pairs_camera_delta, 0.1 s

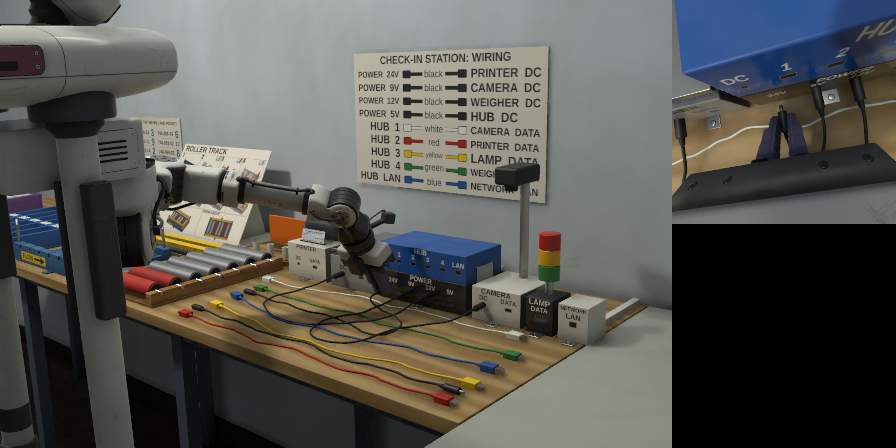R 98 136 1658, 37 75 54, 72 13 -68, 11. Base. Camera 523, -4 -98 -21

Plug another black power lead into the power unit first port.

position x=+1 y=+0 z=+1 grip=-11 | base forward=+0 left=+0 turn_left=+0.0
